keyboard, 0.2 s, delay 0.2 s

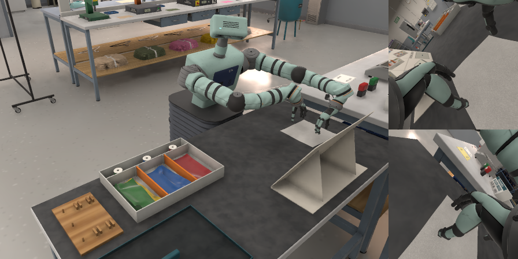R 536 801 1515, 0 100 0, 80 0 60, 60, tips 12 3 104, 18 76 105, 3 76 105. L 623 802 1397, 0 100 0, 80 0 60, 60, tips 13 -3 104, 18 -75 106, 3 -75 105. Base. Camera 856, 0 50 87, 100 0 0

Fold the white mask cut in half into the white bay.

R> d1 f3 w1 L> a1 f3 x1
